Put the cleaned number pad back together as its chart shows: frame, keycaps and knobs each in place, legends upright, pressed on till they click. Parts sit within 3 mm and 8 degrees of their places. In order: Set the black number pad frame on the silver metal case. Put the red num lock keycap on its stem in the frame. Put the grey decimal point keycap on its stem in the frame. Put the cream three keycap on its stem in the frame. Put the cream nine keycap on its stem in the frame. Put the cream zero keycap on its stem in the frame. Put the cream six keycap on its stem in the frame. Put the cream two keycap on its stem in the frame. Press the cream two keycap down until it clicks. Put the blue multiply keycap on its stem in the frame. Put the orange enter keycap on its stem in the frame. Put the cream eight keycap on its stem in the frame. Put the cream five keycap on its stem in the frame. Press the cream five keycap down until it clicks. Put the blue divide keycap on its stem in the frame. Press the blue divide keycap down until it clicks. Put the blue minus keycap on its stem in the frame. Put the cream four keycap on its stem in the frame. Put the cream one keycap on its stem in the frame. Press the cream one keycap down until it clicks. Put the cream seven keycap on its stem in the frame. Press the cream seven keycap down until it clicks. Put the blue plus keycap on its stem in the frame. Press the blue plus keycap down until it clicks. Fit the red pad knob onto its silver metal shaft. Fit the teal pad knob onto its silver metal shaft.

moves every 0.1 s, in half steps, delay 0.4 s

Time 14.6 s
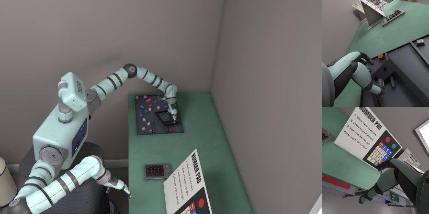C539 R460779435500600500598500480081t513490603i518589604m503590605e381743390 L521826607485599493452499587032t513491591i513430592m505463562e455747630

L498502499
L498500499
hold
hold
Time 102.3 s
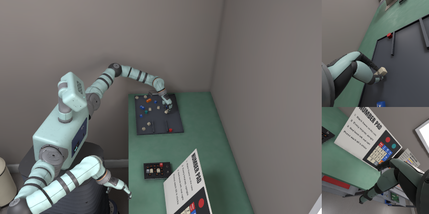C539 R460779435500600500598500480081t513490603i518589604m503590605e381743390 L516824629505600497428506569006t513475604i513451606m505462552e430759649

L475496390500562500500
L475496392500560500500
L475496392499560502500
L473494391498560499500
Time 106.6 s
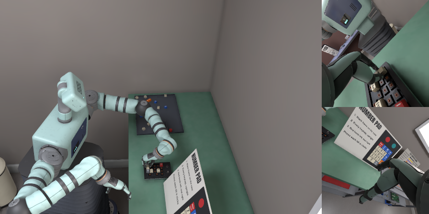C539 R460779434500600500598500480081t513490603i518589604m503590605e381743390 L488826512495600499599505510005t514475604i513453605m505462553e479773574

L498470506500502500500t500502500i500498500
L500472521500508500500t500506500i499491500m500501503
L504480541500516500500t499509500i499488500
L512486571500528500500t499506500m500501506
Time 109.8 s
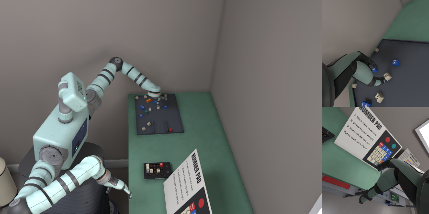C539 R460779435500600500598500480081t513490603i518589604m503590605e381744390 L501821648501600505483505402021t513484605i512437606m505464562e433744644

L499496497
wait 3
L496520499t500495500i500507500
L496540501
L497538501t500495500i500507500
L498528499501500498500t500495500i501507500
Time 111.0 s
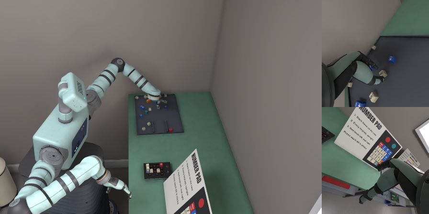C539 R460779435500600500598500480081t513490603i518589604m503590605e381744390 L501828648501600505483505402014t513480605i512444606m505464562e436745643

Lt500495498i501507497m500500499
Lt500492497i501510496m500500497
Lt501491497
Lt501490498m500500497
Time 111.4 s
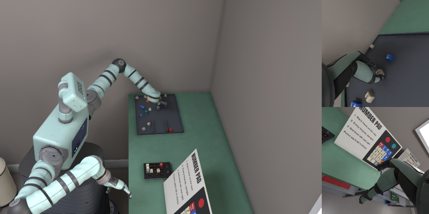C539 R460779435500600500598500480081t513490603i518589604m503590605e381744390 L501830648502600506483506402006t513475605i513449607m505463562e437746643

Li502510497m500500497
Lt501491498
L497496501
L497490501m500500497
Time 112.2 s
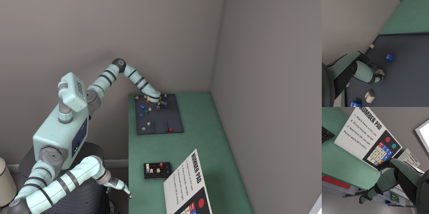C539 R460779435500600500598500480081t513490603i518589604m503590605e381744390 L501830648501600506483506402005t513475605i514451606m505463557e437746643

L485488468500480500500
L479492447500464500500m500499498
L472496429500450500500
L469498417499442502500
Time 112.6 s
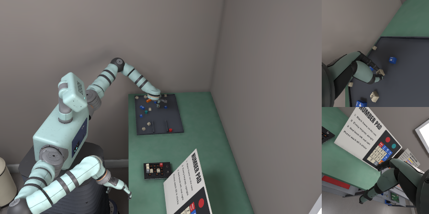C539 R460779435500600500598500480081t513490603i518589604m503590605e381744390 L501825647501600506485506401005t513475605i514451606m505463554e435745643

L469498411499440502500
L471498411499438502500
L473496412499438502500
L477496411499438502500
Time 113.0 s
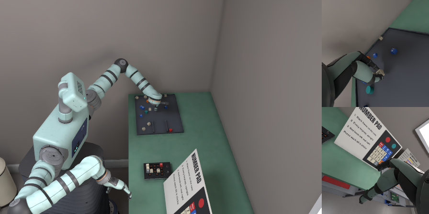C539 R460779435500600500598500480081t513490603i518589604m503590605e381744390 L496824634500600506515506401006t513475605i514451606m505462552e441744640

L479498412497438501500
L481498412497438501500
L483498411497438501500e532520470
L486498410497436501500
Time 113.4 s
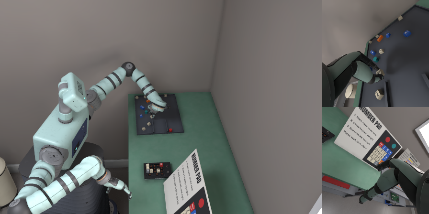C539 R460779435500600500598500480081t513490603i518589604m503590605e381744390 L490824615498600505558506419006t513475605i514451606m505462552e453745632

L489498413497436501500
L491498414498438499500
L494498412498438499500
L498498411497436501500
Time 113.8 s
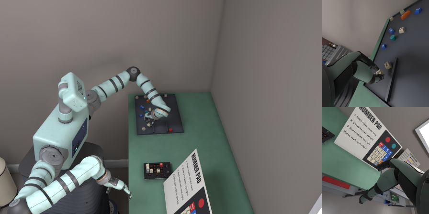C539 R460779435500600500598500480081t513490603i518589604m503590605e381744390 L486824595495600503589506455006t513475605i514451606m505462552e460749625

L500498412496436499500
L502496413496438499500t502491498i501509497
L504494413498438499500
L508490413498436499500
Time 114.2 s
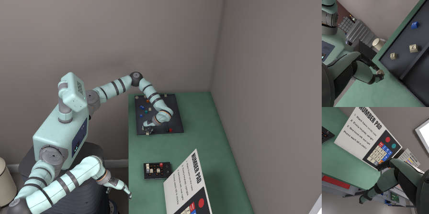C539 R460779435500600500598500480081t513490603i518589604m503590605e381743390 L485824575494600501600506500006t513475605i514451606m505462552e465756622

L511486411496436499500
L513484410496436499500
L514486412496436499500
L517490411496436499500e513510477
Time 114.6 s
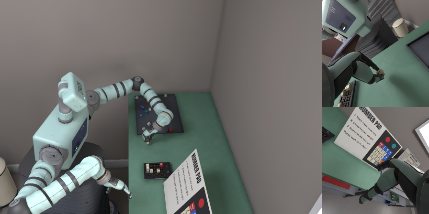C539 R460779435500600500598500480081t513490603i518589604m503590605e381743390 L486823555495600499589505546006t513475605i514451606m505462552e467763619

L521496410498438499500
L523498411498438499500
L525498413497438497500
L524498422497442497500
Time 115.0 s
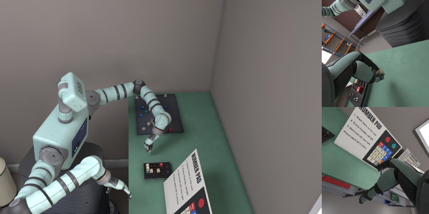C539 R460779435500600500598500480081t513490603i518589604m503590605e381743390 L489821535496600496557505582006t514475605i514451606m505462552e469767616

L523500432496450499500
L518500449497464497500
L510500468499476497500
L505498485
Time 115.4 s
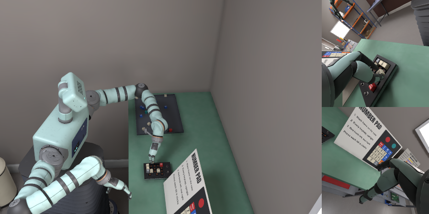C539 R460779434500600500598500480081t513490603i518589604m503590605e381743390 L495821516499600496515505599006t514475605i514451606m505462552e473767608

hold
hold
hold
L499496502498498499500
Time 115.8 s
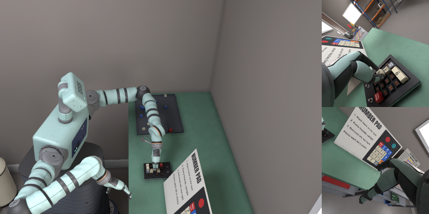C539 R460779434500600500598500480081t513490603i518589604m503590605e381743390 L498822506500600495491505599006t514475605i514451606m505462552e476766600

L499498502t501487496i502512496m500500501
L500506500t502476490i504523489m500501502
L500514500t504465482i507533480
L497514501t504465481i507534478
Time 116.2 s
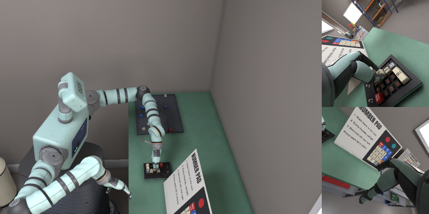C539 R460779434500600500598500480081t513490603i518589604m503590605e381743390 L499822506500600494490506599006t514475605i514451606m505462552e476766600

L497512501i508535478m500499499
L497510501
L498514499
L500518500
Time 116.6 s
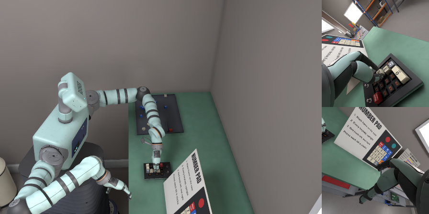C539 R460779434500600500598500480081t513490603i518589604m503590605e381743390 L499824506500600494490506599003t514473604i513452606m505463554e476767600

L500522500
hold
L500520500
hold
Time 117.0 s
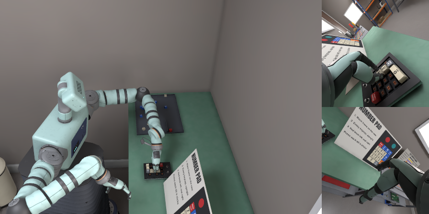C539 R460779435500600500598500480081t513490603i518589604m503590605e381743390 L499825506501600494490507599003t513473604i513453605m505462553e476768600

hold
L500514500t502481493i504519491
L500508500t500499500i500501500
L500502500t500501500i500499500
L499494502t500501500i500498500
L499482502t500501500i500498500
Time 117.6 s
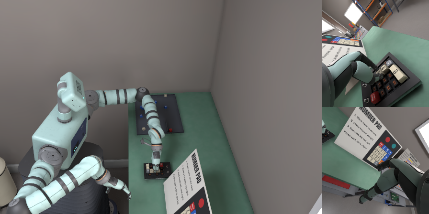C539 R460779435500600500598500480081t513490603i518589604m503590605e381744390 L499826506501600493490507599004t513474604i513453605m505462553e476769599

L497470503t500501500i500497500
L494472519501504498500t499507500i499490500m500501503
L494482540500510500500t499509500i499487500
L491488569500518500500t499506500m500501506
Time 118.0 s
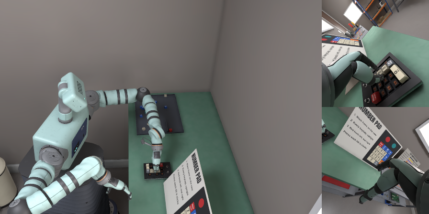C539 R460779434499600500598501480081t513490603i518589604m503590605e381744390 L499825506500600494490506599008t514477604i513451606m506462553e476768600

L489492591500524500500t500503500m500500503
L487496605499528502500m500500505
L483496608499530502500m500500504
L481498609502532501500
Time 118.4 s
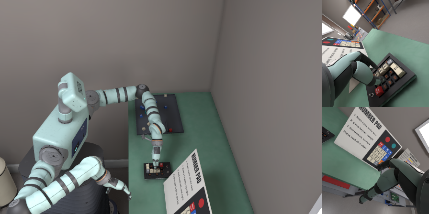C539 R460779434500600500598500480081t513490603i518589604m503590605e381743390 L498820512501600494495506600019t513483604i513441606m506463555e475766604

L479498609502532501500
L475498607502530501500
L471498606501530503500
L469498606501532503500
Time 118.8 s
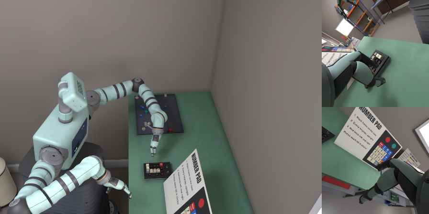C539 R460779435500600500598500480081t513490603i518589604m503590605e381743390 L495820534500600493517507598022t513485604i512437606m506463561e467765620

L469498606502532501500
L465498606502530501500
L464500604501530503500
L465502594501528503500
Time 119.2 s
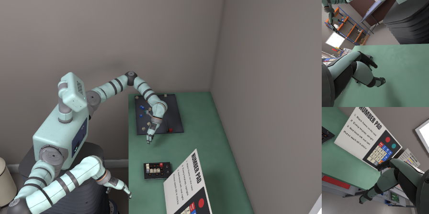C539 R460779435500600500598500480081t513490603i518589604m503590605e381743390 L490820558499600494539506592022t513485604i512437606m506463562e456762633

L469502580502524501500
L475500559502518501500
L484502537504512501500
L492500519
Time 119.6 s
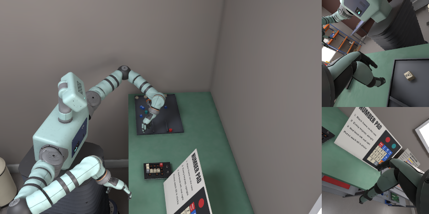C539 R460779435500600500598500480081t513490603i518589604m503590605e381743390 L482820581497600494559506581022t513485604i512437606m506463562e445757641

L496498505
hold
hold
L498520499500504500500t500497500i500504500
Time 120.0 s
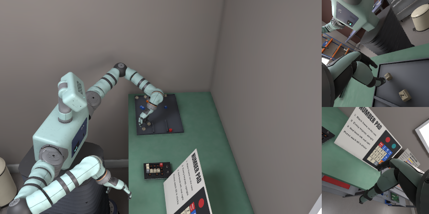C539 R460779435500600500598500480081t513490603i518589604m503590605e381743390 L478821592497600495568506573022t513485604i512437606m506463562e439754644

L498540499t500495500i500506500
L500538500500504500500i500506500
L498526499t500496500i500506500
L498514499500500500500t500497500i501506500
L498506499t500497500i501506500
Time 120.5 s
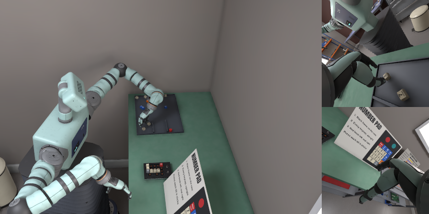C539 R460779435500600500598500480081t513490603i518589604m503590605e381743390 L478823593496600496569506572021t513484604i512438606m506463562e439755644

Lt500496500i501507500
Li500506500
Lt499496500i500506500
Lt500499500i500504499
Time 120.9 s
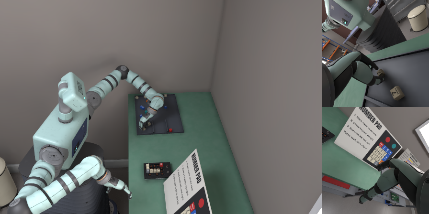C539 R460779435500600500598500480081t513490603i518589604m503590605e381743390 L478830593496600496570506571012t513479604i513445606m506463562e442758643

Lt500495499i501507497m500500499
Lt501492498i502509496m500500497
hold
Lt501490497i502509497m500500497
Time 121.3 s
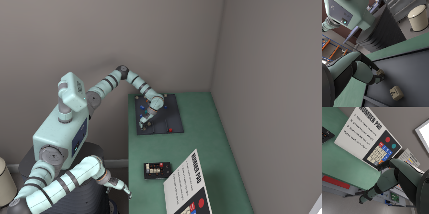C539 R460779435500600500598500480081t513490603i518589604m503590605e381743390 L478830593496600496570506571007t513477605i513450606m506463562e442759643

L497496501m500500497
L497490501t501491498
L498482499m500500497
L498476499
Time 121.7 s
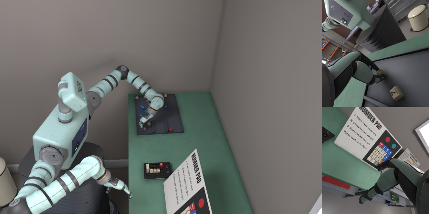C539 R460779435500600500598500480081t513490603i518589604m503590605e381743390 L478830593496600496570506571006t513476605i514452605m506463560e442759643

L499474497
L505478483499494502500m500500498e509494492
L512488462497488503500e521504488
L523494434492478504500e530518484
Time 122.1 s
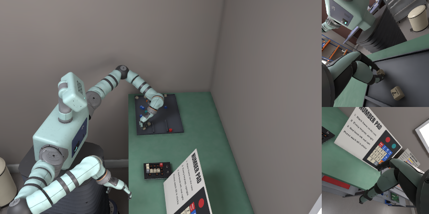C539 R460779435500600500598500480081t513490603i518589604m503590605e381743390 L478828593496600496570506571006t513476604i514452606m506463557e441758643

L530496409489470507500m500499498e538526478
L530496396489468507500
L528494389488466505500
L524488388486464504500
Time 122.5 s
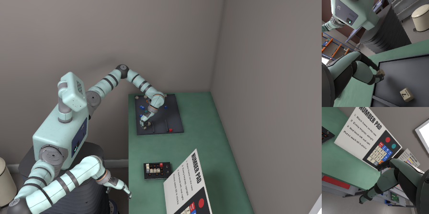C539 R460779435500600500598500480081t513490603i518589604m503590605e381743390 L480824588495600495567507574006t513476604i514452605m506463554e443757642

L520480387486462504500
L518480386484462504500
L516484386485464502500
L512490386485464500500t502490498
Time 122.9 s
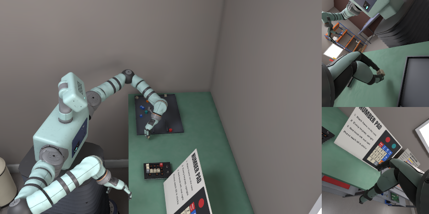C539 R460779435500600500598500480081t513490603i518589604m503590605e381744390 L487824566492599486546516587006t513476604i514452605m506462552e451763637

L508494387484464499500
L503496394485466500500
L501500408488470498500
L498498432490478497500
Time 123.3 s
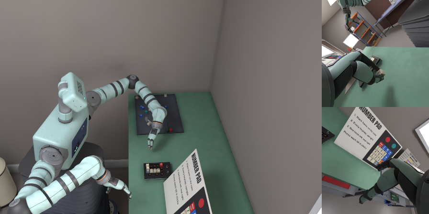C539 R460779435500600500598500480081t513490603i518589604m503590605e381744390 L491821540493596475521526594006t513476604i514452605m506462552e459768629

L496496459492486498500
L495498482
L497498495
hold
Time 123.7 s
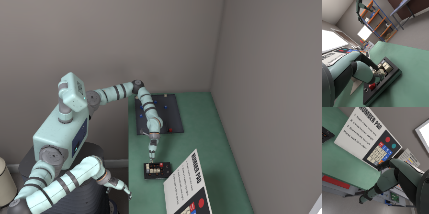C539 R460779434500600500598500480081t513490603i518589604m503590605e381744390 L493821517501594465497535594006t513476605i514452606m506462552e467769619

hold
L499504502498498499500t501492498i500508498
L499512502t502493498i500506498m500500501
L497512501500498500500t501494498m500501502
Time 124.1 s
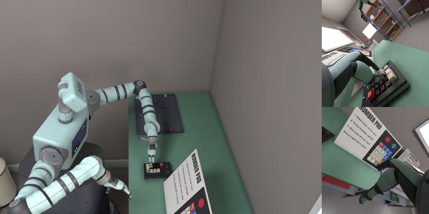C539 R460779434500600500598500480081t513490603i518589604m503590605e381744390 L493821511503593462491538592006t513476605i514452606m506462552e470766615

L497510501t501495498i501505498m500501503
L497506501t500495499m500501503
Lt500496499
Li500505499m500500502
